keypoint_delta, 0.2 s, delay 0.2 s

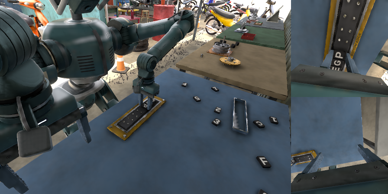R -156 256 156, 1 100 0, -61 1 -80, 110. L 10 438 537, 0 100 0, -80 0 60, 38. Base. Camera 468, 2 59 81, 100 -3 0

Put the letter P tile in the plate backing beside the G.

L500501500487501509513500490 B500500500
